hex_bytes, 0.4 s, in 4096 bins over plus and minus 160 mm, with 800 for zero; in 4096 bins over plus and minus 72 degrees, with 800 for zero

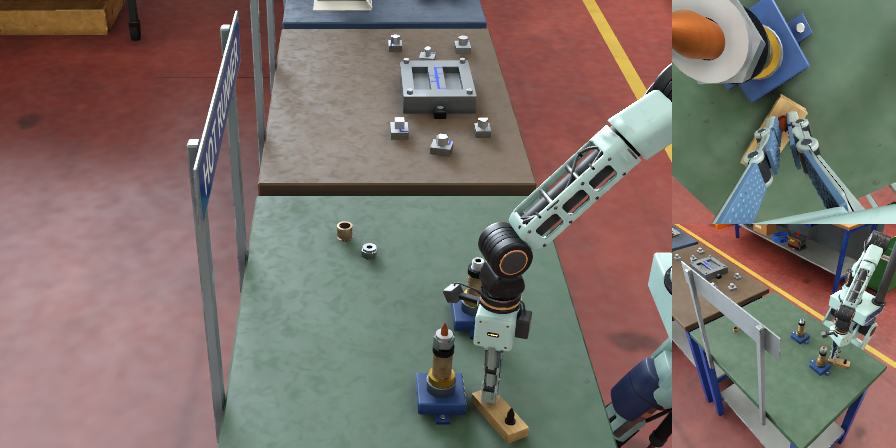R 250 1135 1234, 0 100 0, 30 0 95, 11. Base. Camera 1179, 0 55 84, 100 1 0

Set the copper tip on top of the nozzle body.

83F8B8633800800800FF2800800800
